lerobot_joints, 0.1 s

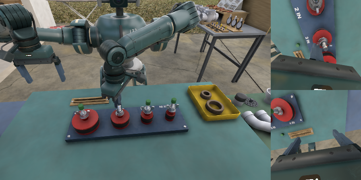R joints 122 63 -95 110 -68 106 -130, 387 -290 171, 0 0 -100, -1 -100 0, 110. L joints 121 3 -115 77 -54 77 -54, 470 -30 93, 0 0 -100, 89 -45 0, 0. Torso joints 268. Base. Camera 837 -4 473, -76 8 -65, 10 99 1
{"right_j1.pos": 121.9, "right_j2.pos": 62.8, "right_j3.pos": -95.3, "right_j4.pos": 109.6, "right_j5.pos": -68.1, "right_j6.pos": 106.3, "right_j7.pos": -130.1, "right_grip.pos": 100, "left_j1.pos": 120.5, "left_j2.pos": 3.0, "left_j3.pos": -114.9, "left_j4.pos": 77.0, "left_j5.pos": -54.3, "left_j6.pos": 77.3, "left_j7.pos": -53.9, "left_grip.pos": 0, "t1.pos": 268.4, "forward.pos": 0.0, "left.pos": 0.0, "turn_left.pos": 0.0}

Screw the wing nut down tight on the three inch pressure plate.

{"right_j1.pos": 121.9, "right_j2.pos": 62.8, "right_j3.pos": -95.3, "right_j4.pos": 109.6, "right_j5.pos": -68.2, "right_j6.pos": 106.3, "right_j7.pos": -130.1, "right_grip.pos": 100, "left_j1.pos": 120.0, "left_j2.pos": 1.3, "left_j3.pos": -114.6, "left_j4.pos": 74.8, "left_j5.pos": -53.9, "left_j6.pos": 78.2, "left_j7.pos": -53.2, "left_grip.pos": 0, "t1.pos": 268.4, "forward.pos": 0.0, "left.pos": 0.1, "turn_left.pos": 0.0}
